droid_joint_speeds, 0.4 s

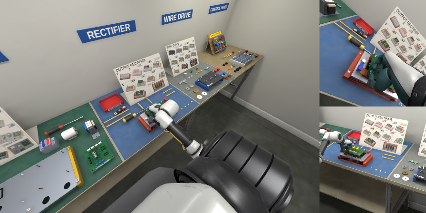R joints -6 23 119 15 -69 13, 426 -311 86, 9 0 -100, 100 -2 9, 7, tips 18 32 106, 18 63 108, 7 44 74, -10 40 66, -21 39 60. Torso joints 447. Base. Head -39 48. Camera 51 -55 698, 52 -42 -75, -63 -77 0

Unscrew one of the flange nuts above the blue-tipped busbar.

[0.24, -0.78, -0.30, -1.51, -0.35, 1.02, 0.93, 0.000, 0.000, 0.000, 0.000, 0.000, 0.000, 0.000, 0.000, 0.000, 0.000, 0.000, 0.000, 0.000, 0.000, 0.000, 0.000, 0.000, 0.000, 0.000, 0.00, 0.00]
